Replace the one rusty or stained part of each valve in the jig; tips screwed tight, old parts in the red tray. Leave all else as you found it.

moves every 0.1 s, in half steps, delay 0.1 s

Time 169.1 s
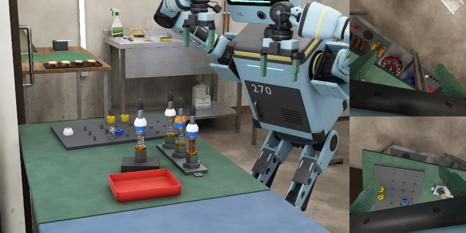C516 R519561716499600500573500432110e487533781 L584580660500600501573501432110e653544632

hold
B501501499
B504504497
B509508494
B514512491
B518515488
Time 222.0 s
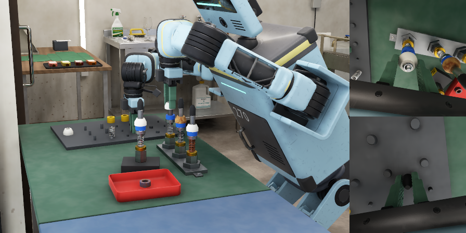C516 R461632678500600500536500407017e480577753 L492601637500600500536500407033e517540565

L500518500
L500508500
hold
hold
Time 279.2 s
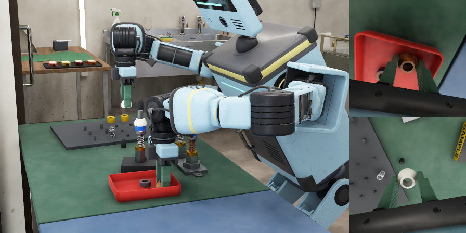C516 R461597637499600500531500405034e464560713 L491635553500600500536500407033e552570507

R590466449499496498500
R588466450e508462440
R588466450e513458436
R588466450500498500500e516460434
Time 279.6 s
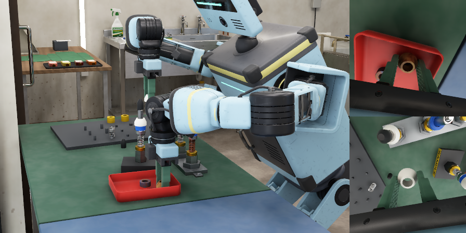C516 R481590626500600500534500406034e465553700 L491635553500600500536500407033e552570507

R582468453500496500500e519464434
R564474462e519470447
R546482474499498498500
R523490487
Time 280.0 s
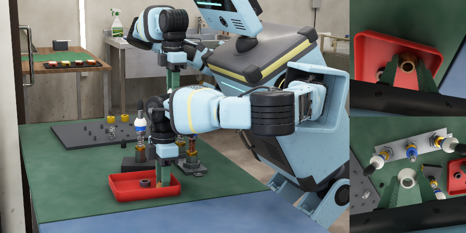C516 R498583617499600500535501406034e469545686 L491635553500600500536500407033e552570507

R508496497
R500500500
hold
hold
hold
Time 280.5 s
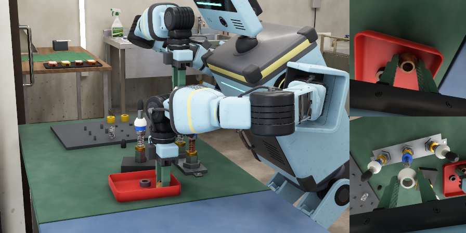C516 R502582615500600500536500407034e470544684 L491635553500600500536500407033e552570507

R504518502 L500500500500500500512
R507534502 L500496500
R507540502 L500474500
R504536502 L503446498
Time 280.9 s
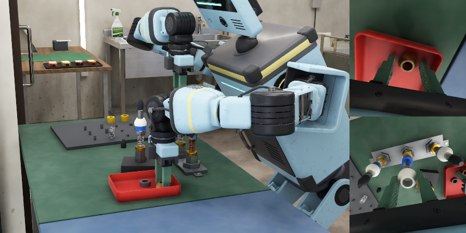C516 R502587615500600500536500407034e469545684 L491634553500600500536500407045e552570507

R501532502 L515426493
R500526500 L530418489e532460492
R502520499 L549418481
R503514500 L565420476499500498500
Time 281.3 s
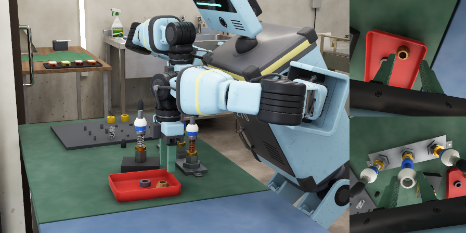C516 R503594616500600500536500407034e467549684 L496618551499600500536500407045e556564506

R500508500 L573420473
Re501494502 L573420473
L573420473
L573420473
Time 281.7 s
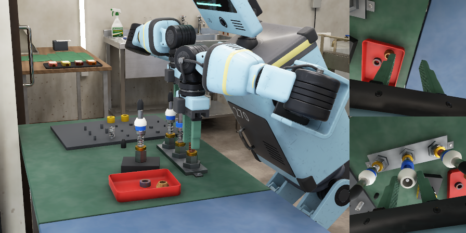C516 R503595616500600500536500407034e467550684 L511600546499600500536500407045e571559502

L573422473
L571424474
L558438480
L540456486
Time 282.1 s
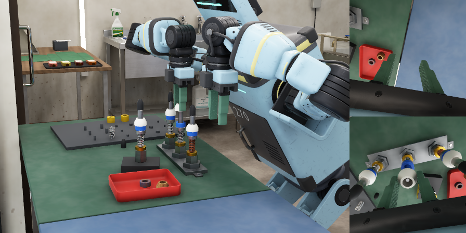C516 R503595616500600500536500407034e467550684 L527584540499600501536501407045e585557501

L519478492
L505494496499500498500
hold
hold
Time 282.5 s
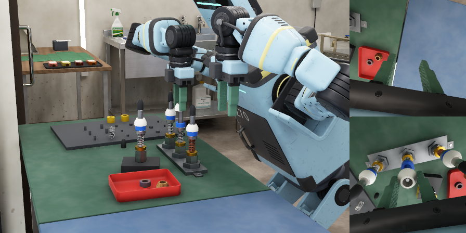C516 R503595616500600500536500407034e467550684 L531579539500600500536500407045e588557501

R500516500
R500534500
R500542500 L498500501
R500536500
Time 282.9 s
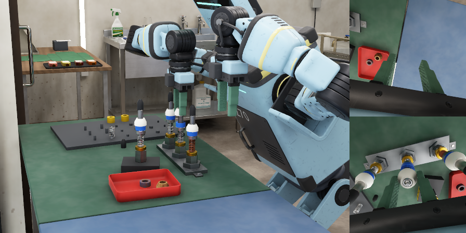C516 R503600616500600500536500407034e466552684 L531579539500600500536500407045e588557501

R500528500
R501520502
hold
hold
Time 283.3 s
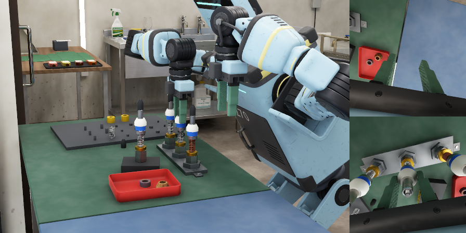C516 R503605616500600499536499407034e465555684 L531579539500600500536500407045e588557501

hold
R500500500500500500500
hold
hold
hold
R500500500500500500512
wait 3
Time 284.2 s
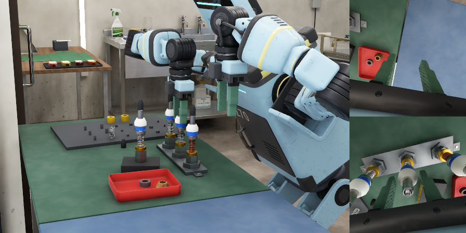C516 R503605616500600499536499407046e465555684 L530579539500600500536500407045e588557501

R500490500
R500466500502500499500
R497440500
R491420505
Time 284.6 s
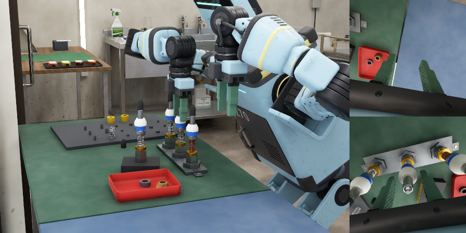C516 R503601616500600500536500407046e466553684 L530579539500600500536500407045e588557501

R477418513500500500486
R451440528
R430466540e495496558
R424486545e495498565
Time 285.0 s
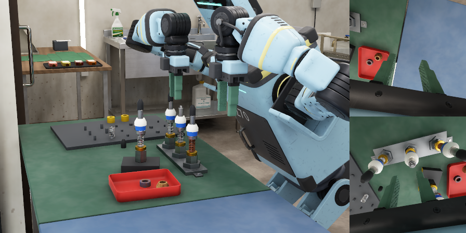C516 R497586619500600500536500407032e467548688 L531579539500600500536500407045e588557501

R427504543e500494564
R433530541e496510559
R436554538
R434572539
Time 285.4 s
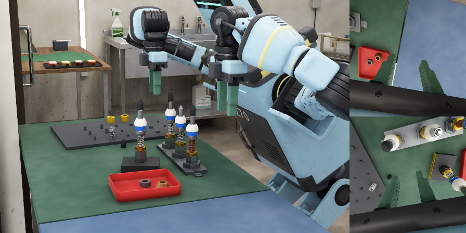C516 R481586628500600500536500407032e466548702 L531579539500600500536500407045e588556501

R434580539
R437584537
R440588534e497548541
R445590533e500542538
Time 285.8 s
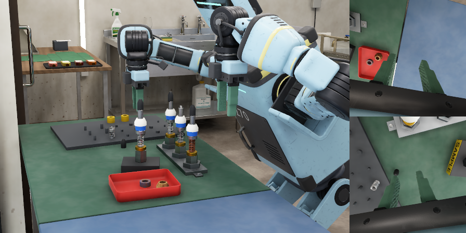C516 R467603636501600500536500407032e464560713 L530579539500600500536500407045e588557501

R452582530
R463564521
R476544514
R489520506
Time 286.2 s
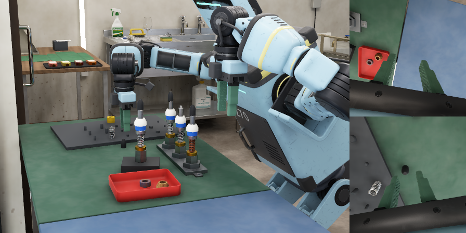C516 R457621642501600500536500407032e464569719 L530579539500600500536500407045e588557501

hold
hold
hold
hold
R500518500
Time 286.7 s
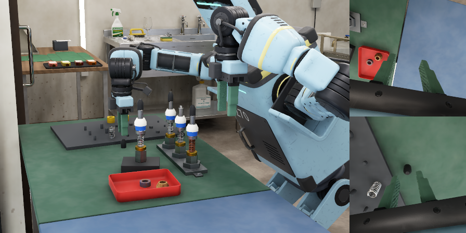C516 R455623643500600500536500407032e464570720 L530579539500600500536500407045e588557501

R500536500
R501546502
R500546500
R500536500
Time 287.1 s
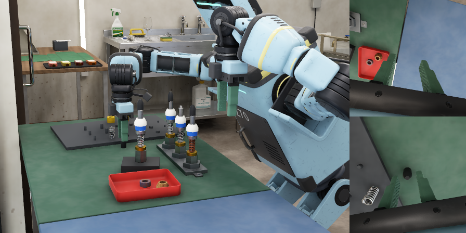C516 R455630643500600500536500407032e464574720 L530579539500600500536500407045e588557501

R500524500
R500512500
hold
hold
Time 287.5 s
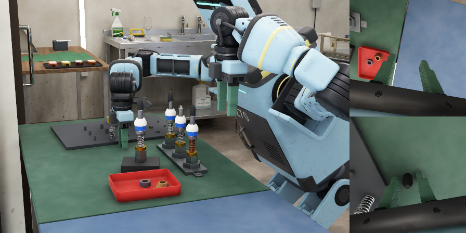C516 R455635643500600500536500407032e463576720 L530579539500600500536500407045e588557501

R500500500501500502468
hold
hold
hold
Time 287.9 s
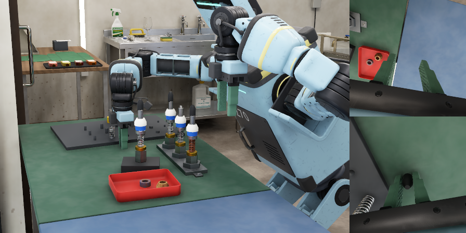C516 R455635643500600500536500407018e463576720 L530579539500600500536500407045e588557501

hold
hold
R500472500
R502442499499498498500
R509418495500492500500e502456496
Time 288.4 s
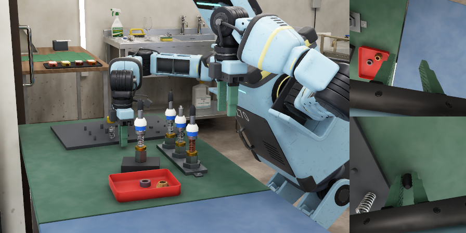C516 R455631643500600500536500407017e463576720 L530579539500600500536500407045e588557501

R520404487500484500500e501448489
R534400478500474500500e501450479
R543406474500464500500e501454469
R555414467500454500500
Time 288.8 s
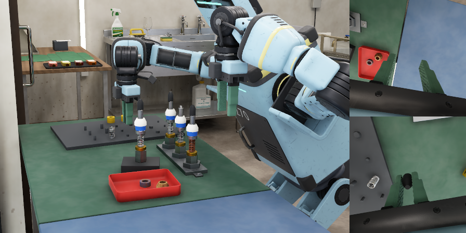C516 R461611640500600500550500413017e464566718 L530579539500600500536500407045e588556501

R567424462502448499500
R576436455502440499500
R582448453499434498500
R584452451499432498500e505470435
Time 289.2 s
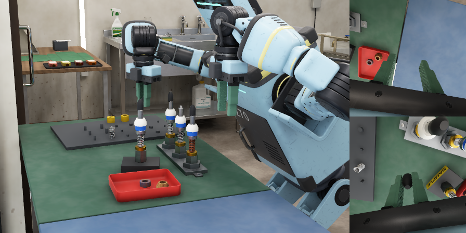C516 R476595631500600500581501441017e464557708 L530579539500600500536500407045e588557501

R584454451500432500500e510466429
R586456450500432500500e513468423
R583460450499436498500
R566470461499448498500
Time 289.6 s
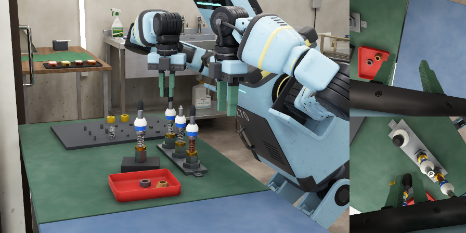C516 R495585621499600500599501489017e466550692 L530579539500600500536500407045e588557501

R546482474500462500500
R524492486500480500500
hold
R500500500
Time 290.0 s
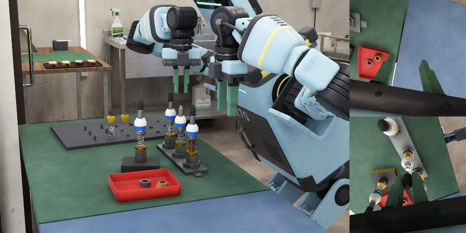C516 R503582616499600500599500513017e468548682 L530579539500600500536500407045e588557501

hold
R500504500500498500500
R500520500500482500500
R500538500500470500500
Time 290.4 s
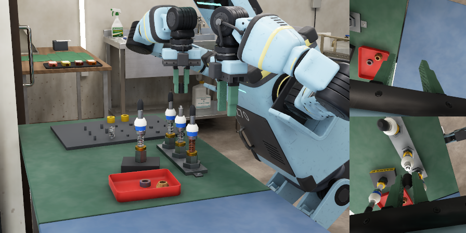C516 R503583616500600500599500515017e468548682 L531579539500600500536500407045e588557501

R499542498500476500500
R500538500500488500500
R500528500e497510502
R500518500
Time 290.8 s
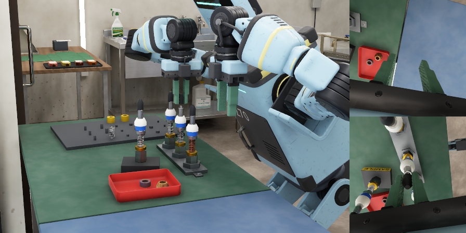C516 R503591616500600500595500530017e466555681 L530579539500600500536500407045e588557501

R500508500500500500500
hold
hold
R500502500500546500500
R500502500500592500500
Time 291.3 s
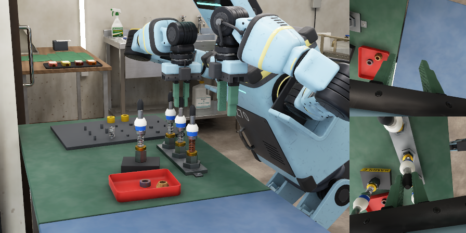C516 R503593616500600500595501530017e466555681 L530579539500600500536500407045e588557501

R498502501500608500500e507470512
R498502501500610500500
R500502500500610500500e510466513
R500502500500610500500
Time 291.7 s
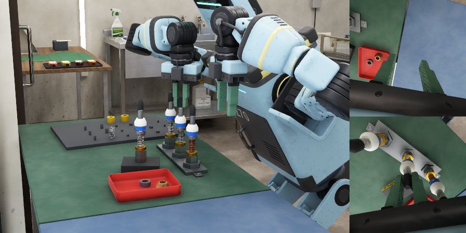C516 R503593616499600500590501457017e467549683 L531579539500600500536500407045e588557501

R500502500500608500500e511466514
R500502500500610500500
R499502498500610500500e515466509
R499502498500610500500
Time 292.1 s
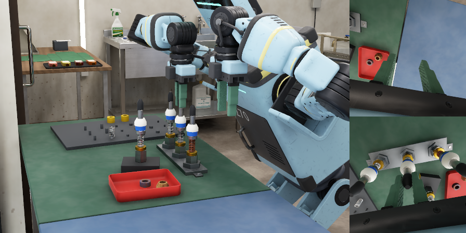C516 R503593616500600500530500405017e470542686 L530579539500600500536500407045e588557501

R500502500498608501500e519464511
R500502500498608501500
R499502498500610500500e522462508
R499502498500610500500
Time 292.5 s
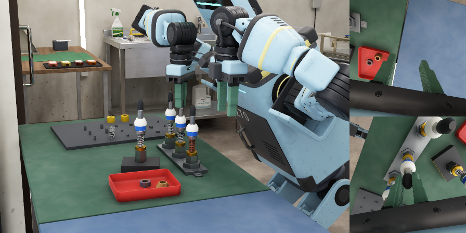C516 R503593616500600500450500413017e474534687 L531579539500600500536500407045e588557501

R499502498498610501500e528460506
R499500498498610501500
R499500498498608501500e534458504
R499500498500608500500
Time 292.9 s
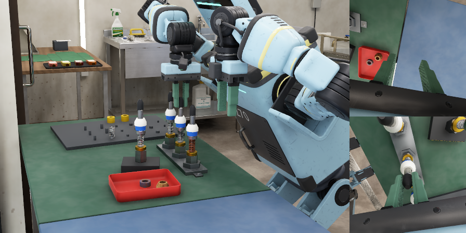C516 R503593616500600500402500478017e480526688 L531579539500600500536500407045e588557501

R499500498500606500500e517480502
R500500500498602501500e501500502
R500500500498600501500e500500503
R499500498500600500500e500498500
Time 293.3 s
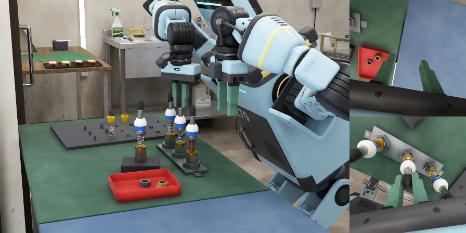C516 R503593616500600500416500554017e484521689 L531579539500600500536500407045e588557501

R499500498500600500500e497502500
R500500500500600500500e500502500
R500500500500598500500e503498500
R500500500500598500500e506494501
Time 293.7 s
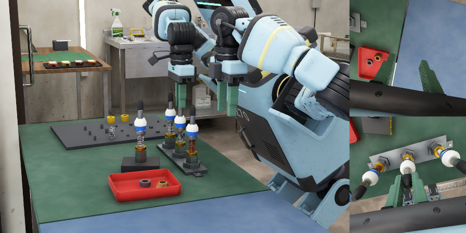C516 R503593616500600500476500597017e484521689 L530579539500600500536500407045e588557501

R499500498500600500500e508490501
R499500498500606500500
R500500500500596500500e521478501
R500500500498554501500
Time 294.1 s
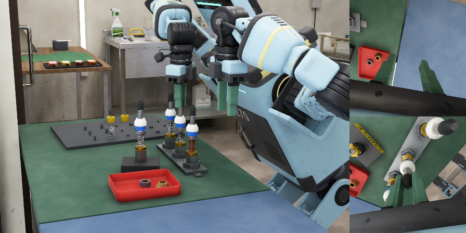C516 R503594616500600501550499587017e486519688 L530579539500600500536500407045e588557501

R500500500498516501500
hold
hold
R500500500500454500510e454546500
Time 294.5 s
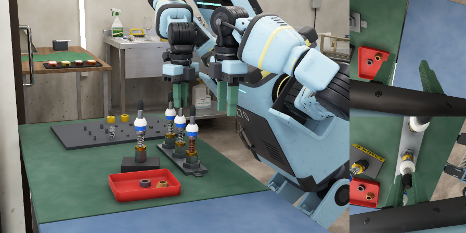C516 R503594616500600500569500572017e488517688 L530579539500600500536500407045e588557501

R500502500500408500500
R497502500499390498500
R500500500500388500500
R502500499500388500500
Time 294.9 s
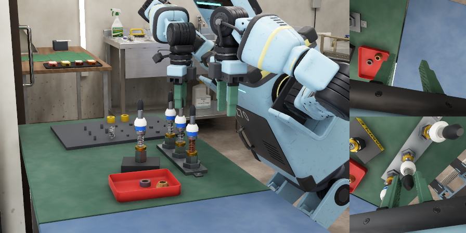C516 R503594616500600500521500598027e479527688 L530579539500600500536500407045e588557501

R500500500500390500500
R500502500500390500500
R500502500500390500500 L500500500
R500500500500390500500e482534494
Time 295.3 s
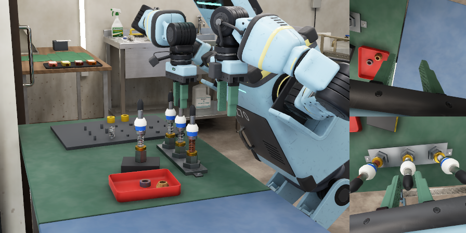C516 R503593616500600500442500581027e473536687 L530579539500600500536500407045e588557501

R500500500500388500500
R500502500500388500500
R501502502500388500500e488532492
R500500500500390500500
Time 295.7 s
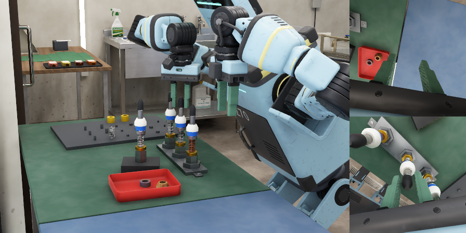C516 R503594616500600500401500511027e469544685 L531579539500600500536500407045e588556501

R502500499500390500500
R502500499502388499500
R500502500502388499500e491530492
R500502500499390498500
